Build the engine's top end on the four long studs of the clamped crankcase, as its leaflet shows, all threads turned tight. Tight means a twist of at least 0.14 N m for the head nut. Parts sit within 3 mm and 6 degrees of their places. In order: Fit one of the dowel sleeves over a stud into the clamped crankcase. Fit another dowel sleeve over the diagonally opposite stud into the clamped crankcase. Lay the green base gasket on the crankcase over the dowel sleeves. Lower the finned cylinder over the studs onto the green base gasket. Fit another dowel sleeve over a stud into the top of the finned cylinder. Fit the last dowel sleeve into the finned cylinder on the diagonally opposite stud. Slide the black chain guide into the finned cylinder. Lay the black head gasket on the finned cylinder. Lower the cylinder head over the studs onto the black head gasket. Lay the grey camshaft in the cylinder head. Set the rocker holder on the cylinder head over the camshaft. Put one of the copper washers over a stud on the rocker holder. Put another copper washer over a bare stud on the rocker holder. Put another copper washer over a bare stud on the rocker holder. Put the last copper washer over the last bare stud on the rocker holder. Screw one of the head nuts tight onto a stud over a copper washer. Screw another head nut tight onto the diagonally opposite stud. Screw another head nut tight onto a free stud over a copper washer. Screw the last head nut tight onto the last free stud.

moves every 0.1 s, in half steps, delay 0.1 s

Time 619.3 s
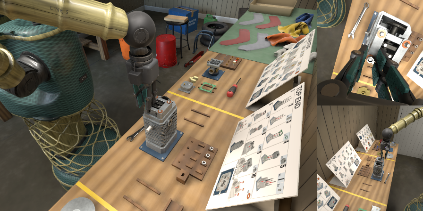C541 R483604378500600500592500460021e372507354

R502500500500390500500e503556434
R502500502500386500500e504558438
R500500502500388500500e506556446
R500502500500390500500
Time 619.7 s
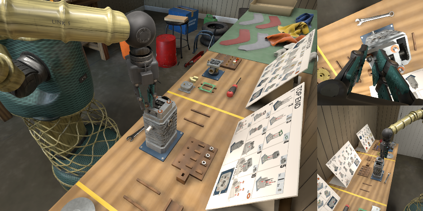C541 R483604378500600500591500542021e372519340

R500500502500390500500e506550456
R500500502500390500500
R500500500500392500500e510546465
R500500500500392500500
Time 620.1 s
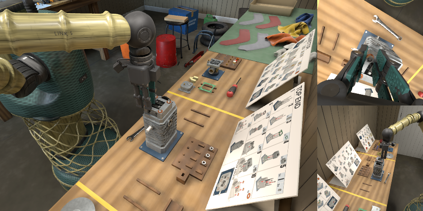C541 R483604377500600500530500595021e373529331

R500500502500394500500e509542473
R500500502500394500500
R500500502500394500500e510538477
R500500500500394500500
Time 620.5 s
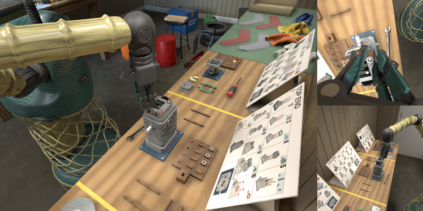C541 R483604378500600500451500587021e375539324

R500502500500394500500e510534481
R500500502500394500500
R500500502500394500500e512534483
R500500502500394500500
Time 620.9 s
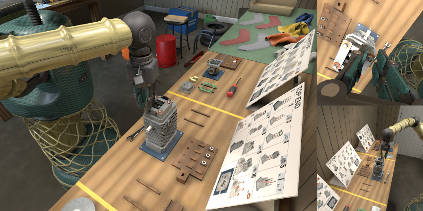C541 R483604378500600500403500524021e377546320

R502500500500396500500e511530487
R500500500500398500500
R500500502500398500500e509528489
R500500502500398500500
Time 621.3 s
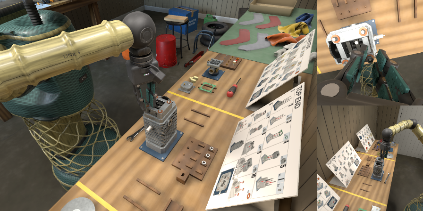C541 R483604377500600500415500448021e379552317

R500500502500398500500e509526491
R500500502500400500500
R500500500500404500500
R500500500500434500500e507516495
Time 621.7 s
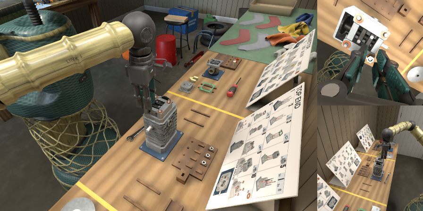C541 R483604378500600500475500403021e381558315

R500500502500474500479
hold
R500500502500506500500
R500500502500536500500
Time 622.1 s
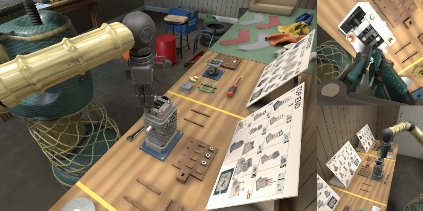C541 R483604377500600500495500400007e382560314

R500498502500574500500e495484506
R500498502500596500500
R500498502500602500500e493476509
R500498502500602500500
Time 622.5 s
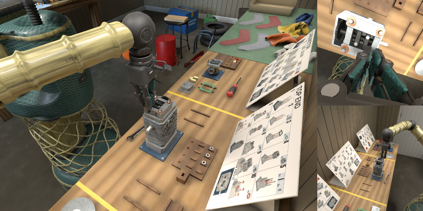C541 R483604377500600501441500419006e381557315

R500498502500602500500e493476511
R500500502500602502500
R500500502500602502500e495472514
R500500502498604500500
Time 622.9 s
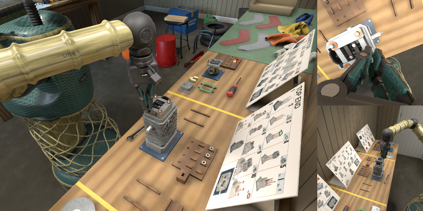C541 R483604377500600500401500484006e379551318

R500500502500606500500e493472513
R500500502500606500500
R500500502500606500500e494468517
R500500502500606500500
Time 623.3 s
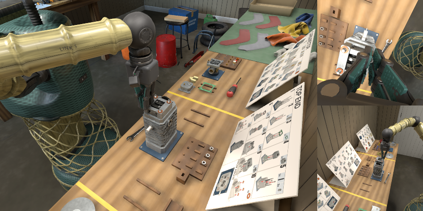C541 R483604377500600500420500560006e377544321

R500500502500606500500e494466521
R500500502500606500500
R500500502500606500500e494464523
R500500502500606502500
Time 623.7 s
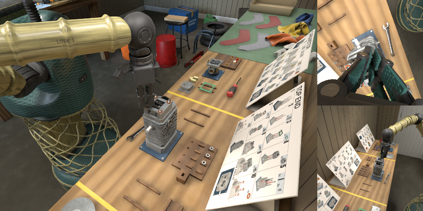C541 R483604377500600500488500599006e375537326

R500500502500608502500e493460529
R500500502500610500500
R500500502500610500500e494454538
R500500502500610500500
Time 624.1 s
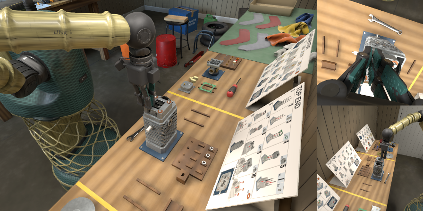C541 R483605377500600500566500575006e373528332

R500500502500610500500e495450548
R500500502500614502500e497450552
R500500502500614502500
R500500502498608500500e499446564
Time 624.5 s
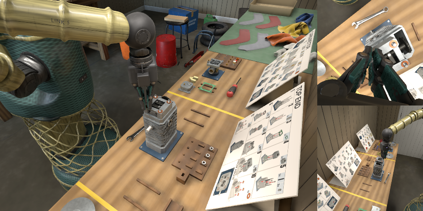C541 R483605377500600501600500499006e372517342

R500500502498594500500
R500498500500558502500
hold
R500498502500502500500
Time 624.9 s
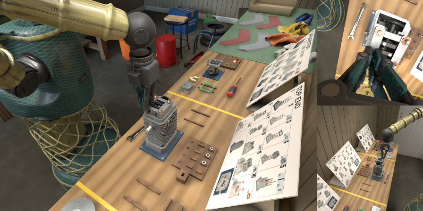C541 R483605377499600500584501446006e372507354

hold
R500498502500500500515
R500498502500498500500
R500500500500490500500e501508488
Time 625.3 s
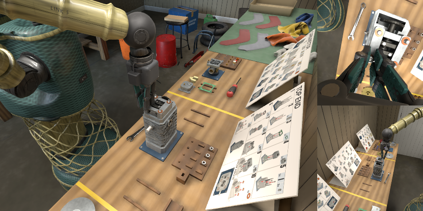C541 R483604378500600500584500446019e372507355

R500502500500456500500e500526464
R500502500500418500500e500544444
R500500500500396500500
R500500500500388500500e504556438
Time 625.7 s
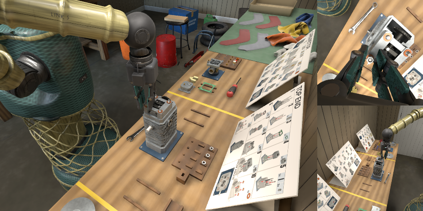C541 R483605377500600500599500486021e372512348

R500498502500386500500e506558440
R500500500500388500500e507556448
R500500500500390500500
R502500502500390500500e510548461
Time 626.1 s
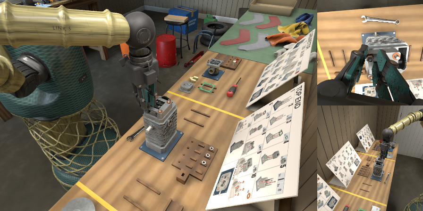C541 R483605377500600500575500566021e373524335

R502500502500390500500
R500502500500392502500e509546467
R500500502500394502500
R500500502500394500500e509540473
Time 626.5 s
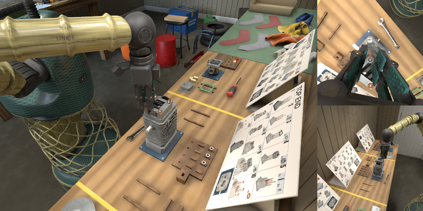C541 R483605377499600500501500600021e375534328

R500500502500394500500
R500500500500396500500e508536479
R500500500500394500500
R500500500500394500500e508536481
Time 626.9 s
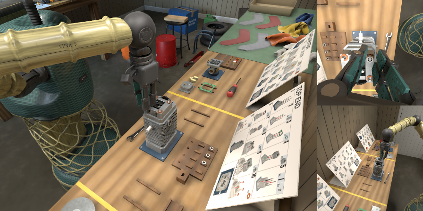C541 R483604378500600500429500570021e376542322

R500500502500394500500
R500500502500394500500e510532485
R500500502500394500500
R500500500500396502500e509528487
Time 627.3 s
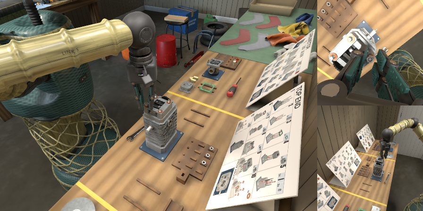C541 R483604378500600500400500496021e378549319

R500500500500398500500
R500502500500400500500e507528489
R500500502500400500500
R502500502500398500500e509524491
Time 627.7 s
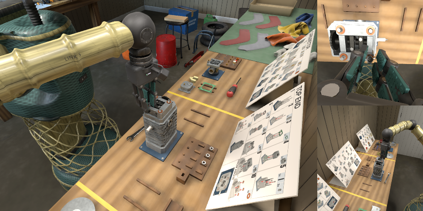C541 R483605377500600500432500427021e380555316

R500500502500400500500
R500500502500412500500e507522493
R500498502500450500500
R500500500500486500479
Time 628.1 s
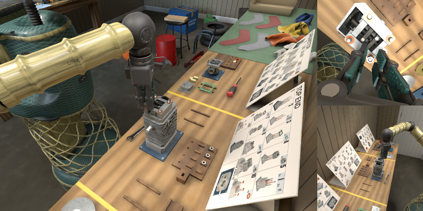C541 R483605378500600500493500400021e382560314

hold
R500500502500516500500
R500498502500554502500
R500498502500586500500e493482505
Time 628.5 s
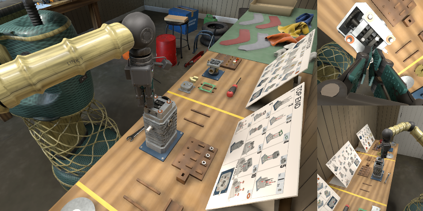C541 R483605377500600500485500401006e382560314

R500498502500598500500
R500498500500600500500
R500498502500602500500e493476509
R500498502500602500500
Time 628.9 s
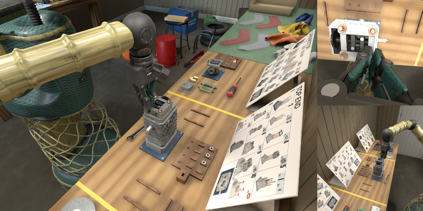C541 R483605377500600500422500438006e380555316

R500498502500602500500e495476512
R500498502500604500500
R500498502500606500500e492470515
R500498502500606502500
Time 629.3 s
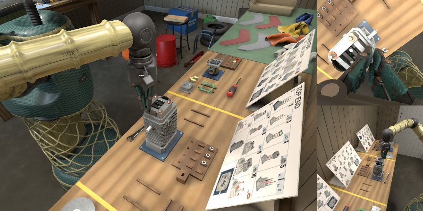C541 R483605377500600500401500512006e378550318

R500498502500606502500e494470516
R500498502500606500500
R500498502500606500500e492466519
R500498502498606500500
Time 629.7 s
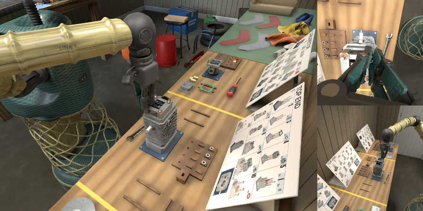C541 R483605377500600501440499580006e376543322

R500498502500606500500e494464523
R500498502500606500500
R500498502500606500500e493462527
R500498502500608502500
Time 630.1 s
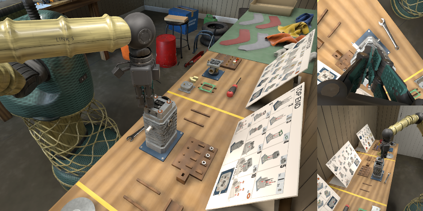C541 R483605377500600500517500599006e374534327

R500498502500610502500e495456534
R500500502500610500500
R500500502500610500500e494452542
R500500502500612500500e495452546
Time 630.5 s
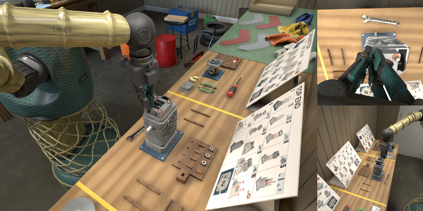C541 R483605377500600501585500553006e373525335

R500500502500614502500e496448554
R500500502500612502500e500444560
R500500502498606502500e500446562
R500498502498582502500
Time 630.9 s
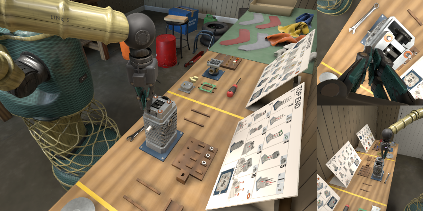C541 R483605377500600501596500471006e372513346

R500498502498540500500
hold
hold
hold
hold
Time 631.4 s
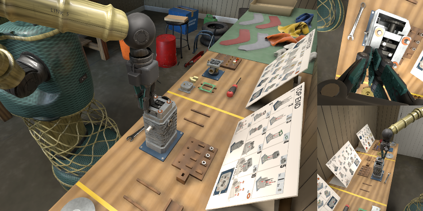C541 R483605378500600500584500446006e372508353

R500498500500498500515
R500498502500490500500
R500500502500456502500e501524470
R500500500500420502500
